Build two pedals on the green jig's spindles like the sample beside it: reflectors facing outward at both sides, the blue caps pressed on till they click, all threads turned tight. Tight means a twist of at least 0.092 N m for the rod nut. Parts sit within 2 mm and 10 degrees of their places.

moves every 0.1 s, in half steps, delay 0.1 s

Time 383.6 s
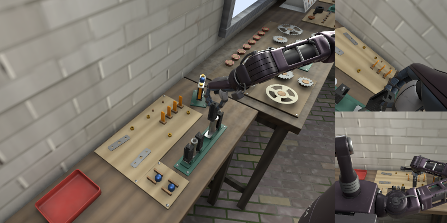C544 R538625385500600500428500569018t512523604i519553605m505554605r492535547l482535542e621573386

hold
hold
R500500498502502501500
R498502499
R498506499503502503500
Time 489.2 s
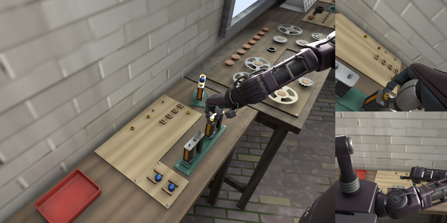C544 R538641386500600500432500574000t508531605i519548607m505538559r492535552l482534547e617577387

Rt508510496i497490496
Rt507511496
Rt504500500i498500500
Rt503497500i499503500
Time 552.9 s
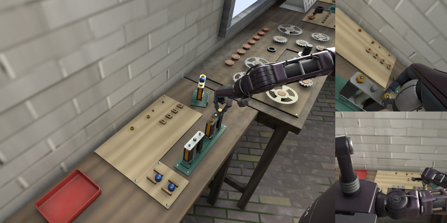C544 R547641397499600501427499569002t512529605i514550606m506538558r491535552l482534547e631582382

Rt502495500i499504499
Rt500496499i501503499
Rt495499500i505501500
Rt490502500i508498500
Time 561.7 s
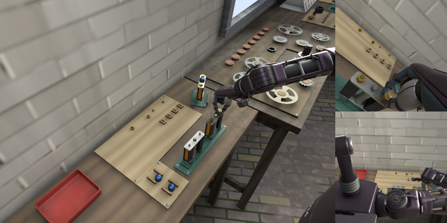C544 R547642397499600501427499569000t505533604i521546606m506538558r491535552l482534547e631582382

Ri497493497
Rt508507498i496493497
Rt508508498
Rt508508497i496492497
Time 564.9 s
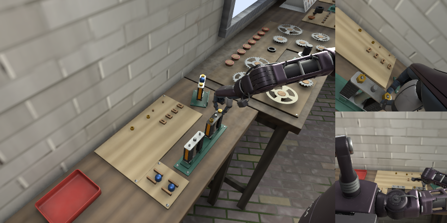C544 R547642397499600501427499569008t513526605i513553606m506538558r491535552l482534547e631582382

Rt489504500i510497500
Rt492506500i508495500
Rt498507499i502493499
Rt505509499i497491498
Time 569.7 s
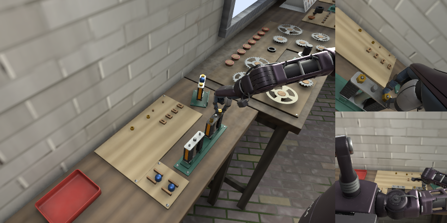C544 R547642397499600501427499569000t505532605i520547606m506538558r491535552l482534547e631582382

hold
Rt509508497i496492496
Rt509509497
R500500498i498491497
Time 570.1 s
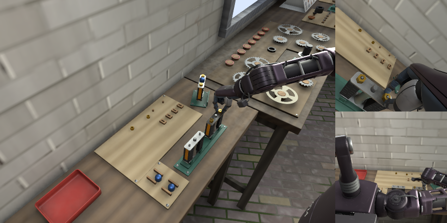C544 R547642397499600501427499569001t508530605i516549606m506538558r491535552l482534547e631582382

Rt508511497
Rt506499500i499502500
Rt505496500i498504500
Rt504495500i498505500
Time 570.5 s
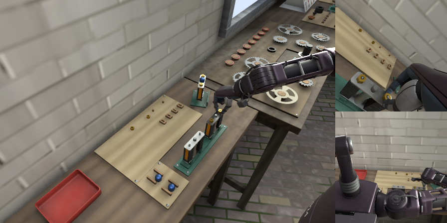C544 R547642397499600501427499569004t510528605i514551606m506538558r491535552l482534547e631582382

Rt499497500i502503500
Rt493500500i507500500
Rt490504500i510497500
Rt491506500i509495500
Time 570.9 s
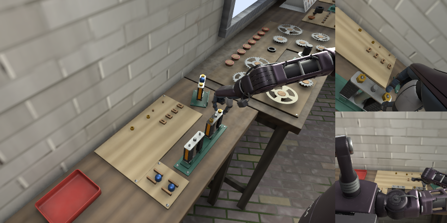C544 R547642397499600501427499569008t507526605i520553606m506538558r491535552l482534547e631582382

Rt496507499i503494499
Rt503509499i497491498
Rt508510498i495489497
Rt510507499i496492498
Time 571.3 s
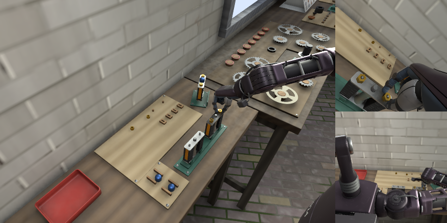C544 R547642397499600501427499569000t503532604i522547605m506538558r491535552l482534547e631582382

hold
Ri496493497
Rt507507498
Rt508508498
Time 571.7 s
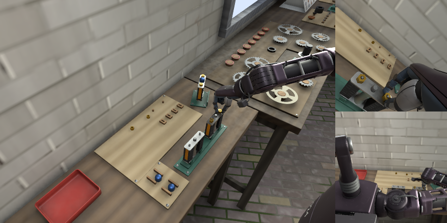C544 R547642397499600501427499569000t506531605i519548606m506538558r491535552l482534547e631582382

Ri497492497
Rt508509497
Rt508509497
Ri498491497
Rt503499500i498501500
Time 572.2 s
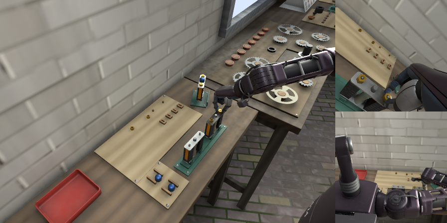C544 R547642397499600501427499569001t508530605i516549606m506538558r491535552l482534547e631582382

Rt503497500i500503500
Rt502495500i501505500
R500500498t500497500i503503500
Rt496499500i505501500
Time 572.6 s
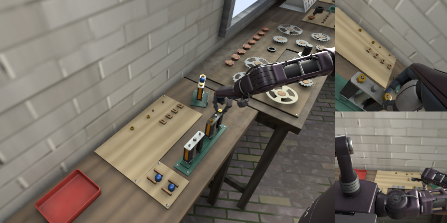C544 R547642397499600501427499569006t510527605i515552606m506538558r491535552l482534547e631582382

Rt493503500i507498500
Rt492505500i506496500
Rt496506500i503495500
Rt502507500i499493499
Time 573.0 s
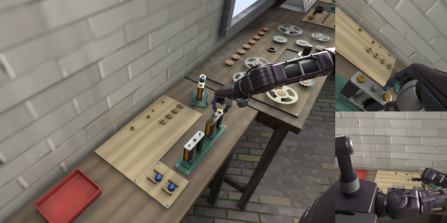C544 R547642397499600501427499569004t502528605i523551606m506538558r491535552l482534547e631582382

Rt507509499i495490497
Rt509510498i495488496
Rt509507499i496491497
hold
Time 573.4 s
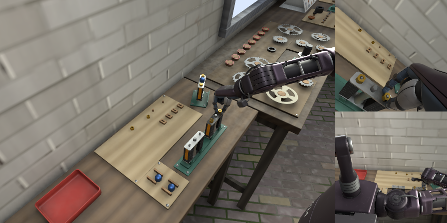C544 R547642397499600501427499569000t505532605i521548606m506538558r491535552l482534547e631582382

hold
Rt507507498
Ri497492497
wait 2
Rt507508498
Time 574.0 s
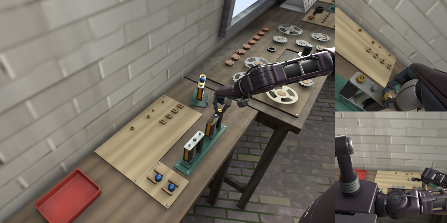C544 R547642397499600501427499569000t507531605i519548606m506538558r491535552l482534547e631582382

hold
Rt504508498i499493497
Rt500502499i501499499
Rt497497500i503503500
Ri502504500
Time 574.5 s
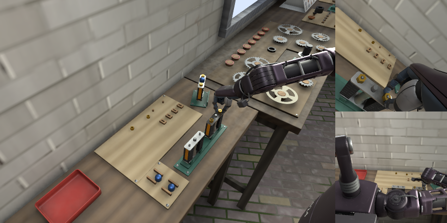C544 R547642397499600501427499569001t506530605i519549606m506538558r491535552l482534547e631582382

Rt501496500i499504500
Rt505496500i496504500
Rt507497500i493503500
Rt499500500i501500500
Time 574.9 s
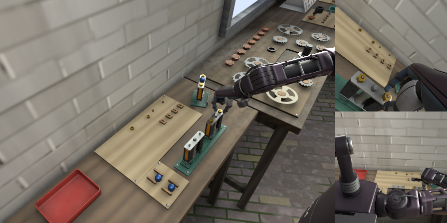C544 R547642397499600501427499569008t509525605i517554606m506538558r491535552l482534547e631582382

Rt501500500i499500500m500499502r500500501
Rt503499500i498500500m500498505r500499503l500500501
Rm499499504
R498488499t503495500i497504500l500500501
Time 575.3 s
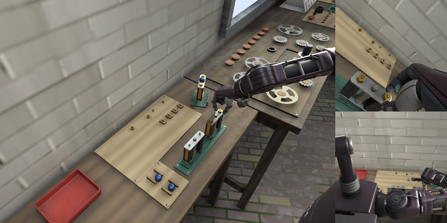C544 R547642397499600501427499569008t511525605i515554606m506537561r492534554l482534547e631582382

R498456499m500500501r500500501l500500501
R483430498500502500500l500500501
R453424495500508500500r500500501l500500501
R418448496500516498500
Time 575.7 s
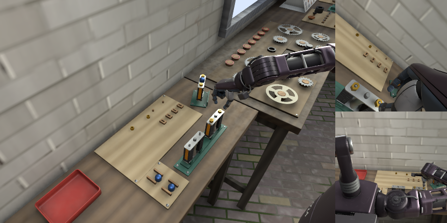C544 R545633397499600501428499570014t513521605i513558606m505537563r492534555l482534548e631581382

R385492496500522498500
R369530497500526498500e342468528
R365550496500526500500l500499501
R367552497500526502500
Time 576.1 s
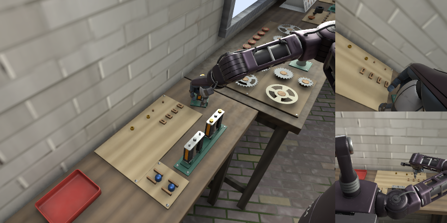C544 R520633397501600500441501581014t513520605i513558606m505537563r492534556l482534549e599573389

R367554495500528502500
R365554496500528502500
R367554495502526501500l501500500e347540453
R369552497502526501500e354544436
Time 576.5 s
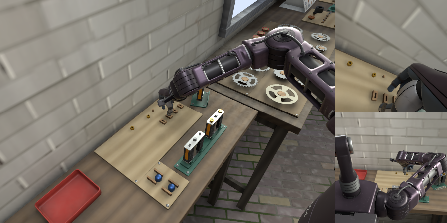C544 R496643396501600499455501590014t513520605i513558606m505537563r492534556l482533550e575577387

R375550497502524501500
R385548496502522501500
R417552497500516502500
R446556497500512502500
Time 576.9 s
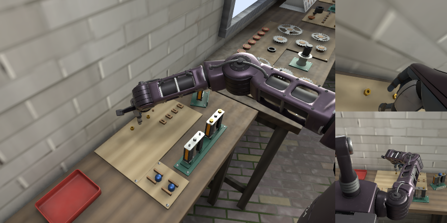C544 R471654396501600499471501596014t513520605i513558606m505537563r492534556l482533550e543590368

R477540500
R494516501
hold
hold
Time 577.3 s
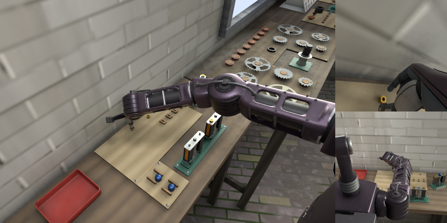C544 R468659396500600499474501597014t513520605i513558606m505537563r492534556l482533550e539595362

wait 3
R501498498
hold
R501498498
hold
R501498498
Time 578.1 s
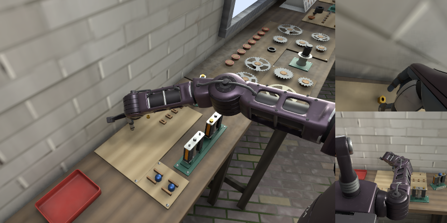C544 R468659396500600499474501596014t513520605i513558606m505537563r492534556l482533550e539595362

hold
R501500498
R501506498502498500500
R501516496
R501522496
R501520496
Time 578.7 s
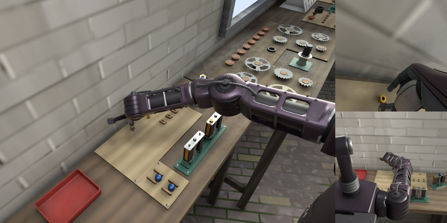C544 R468662396500600500473500596014t513520605i513558606m505537563r492534556l482533550e539597362

R501510498
hold
hold
Rt500506500i500494500
hold
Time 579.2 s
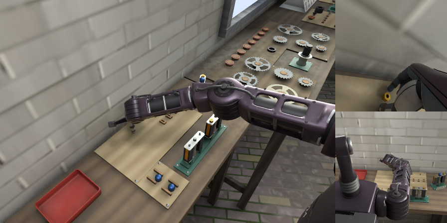C544 R468664396500600500473500596014t513520605i513558606m505537563r492534556l482533550e538598361

Rt500506500i500493500
Rt500506500i500493500
Rt500506500i501493500
Rt500503499
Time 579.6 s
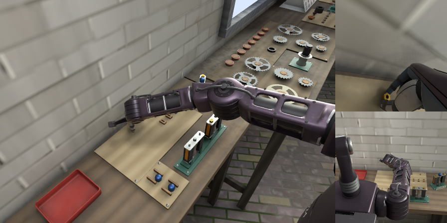C544 R468664396500600500473500596004t513527605i513551606m505537563r492534556l482533550e538598361

Rt500506498i501493497m500500499r500500499
Rt501510496i502489495m500500497r500500497l500500498
Rt501511496
Rt501512496i501489496m500500497
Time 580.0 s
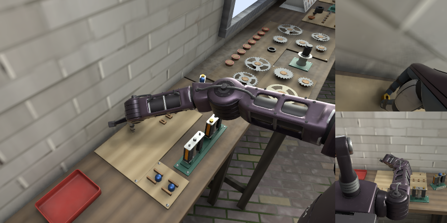C544 R468664396500600500473500596003t513527605i514549606m505537561r492534555l482533549e538598361

Rt501511497i501489497m500500497r500500498l501500498
Rr500500498
hold
R501494498m500500497r500500498l500500498
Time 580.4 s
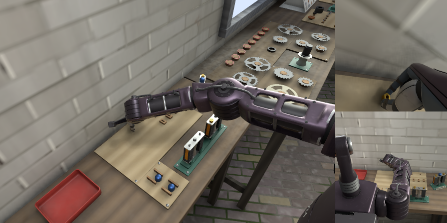C544 R468664396500600500473500596002t513528605i513549606m506537558r492533552l483533547e538598361

R503470495
R508442492500498500500e516452529
R529424478500492500500m500500498r500501498l500501498e543428555
R554424461500486500500e565422570
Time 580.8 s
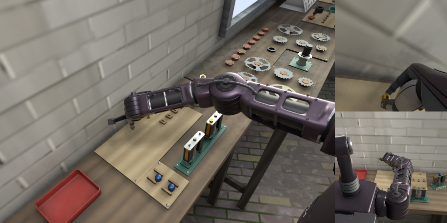C544 R468659396500600500472500596002t513528605i513549606m506537555r492533550l482533545e540594364

R580436442500480500500
R592450431500476500500m500501499r500501499l500501499e583428559
R599460427498472499500e580428546
R600464425498472499500e575442536
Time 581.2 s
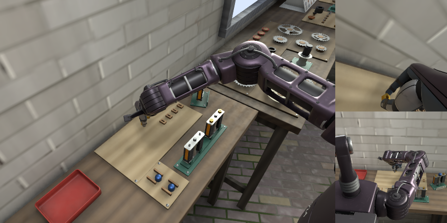C544 R482646386499600501461499592002t513528605i513548606m506537554r492534548l482534543e555579377

R600464425500472498500e571442525
R600462425500474498500t502511497r499501499e567442518
R600464425499474496500e566454516
R597468428500474498500e564470515
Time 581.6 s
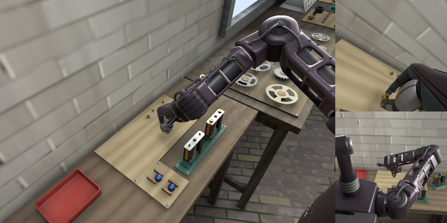C544 R504638370499600501442499582003t513528605i513549606m506538553r492535547l482535543e572565384

R574492444500480498500e545492513
R546516463498488499500e521508509
R520522482
R506510492500498498500
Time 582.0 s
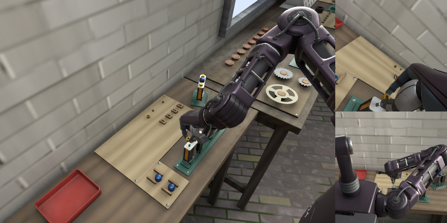C544 R517636360499600500433499574003t513528605i513549606m506538553r491536547l482535543e578564385

hold
hold
R500500498
R498504499
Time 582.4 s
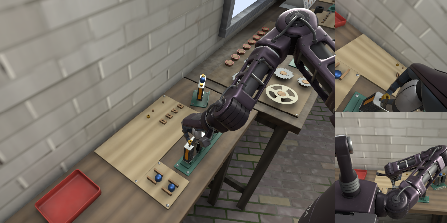C544 R518638360500600500433500574003t513528605i513549606m506538553r491536547l482535543e578565385

R498508499
R500510498
R501512498
R501512498
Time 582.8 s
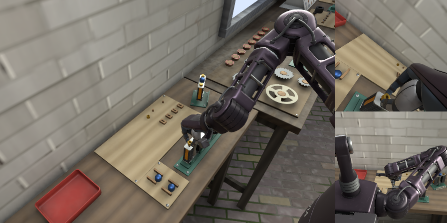C544 R518639360500600500433500574003t513528605i513549606m506538553r491536547l482535543e577566385

R500510498
hold
R500500498
hold
